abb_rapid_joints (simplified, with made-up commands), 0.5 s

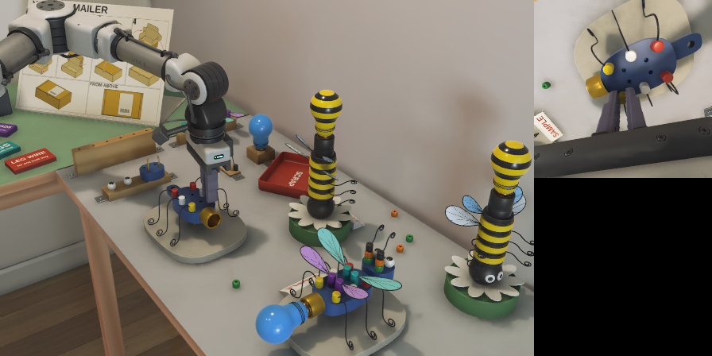R joints -44 95 95 118 -93 -83 -62, 657 -109 857, -1 -1 -100, 20 98 -1, 11. Torso joints 613. Base. Camera 135 -984 1493, 52 69 -51, 80 -60 0
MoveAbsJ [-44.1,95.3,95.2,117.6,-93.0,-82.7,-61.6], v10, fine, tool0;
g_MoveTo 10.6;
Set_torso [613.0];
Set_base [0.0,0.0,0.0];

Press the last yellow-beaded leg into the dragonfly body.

MoveAbsJ [-43.8,94.1,96.8,117.3,-91.3,-82.0,-61.7], v30, fine, tool0;
g_MoveTo 0.1;
Set_base [-0.2,0.0,0.0];
